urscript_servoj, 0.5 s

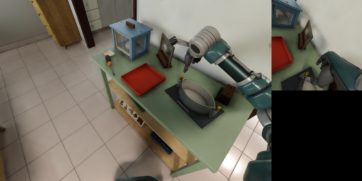R joints 60 56 -48 102 42 -91 58, 597 -305 158, 0 -2 -100, 90 -44 1, 25, tips 15 19 124, 15 75 125, 6 43 74, -10 40 66, -21 39 60. Torso joints 627. Base. Camera 129 -10 563, 63 -5 -78, -8 -100 0
servoj([1.0410, 0.9713, -0.8372, 1.7868, 0.7414, -1.5898, 1.0041])
rq_move(188)
set_thumb([0.015, 0.019, 0.124])
set_index([0.015, 0.075, 0.125])
set_middle([0.006, 0.043, 0.074])
set_ring([-0.010, 0.040, 0.066])
set_little([-0.021, 0.039, 0.060])
set_torso([0.627])
set_base([0.000, 0.000, 0.0000])

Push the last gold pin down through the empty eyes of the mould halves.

servoj([1.0750, 0.9688, -0.8121, 1.7795, 0.7775, -1.6223, 0.9840])
rq_move(189)
set_thumb([0.015, 0.018, 0.124])
set_index([0.015, 0.074, 0.125])
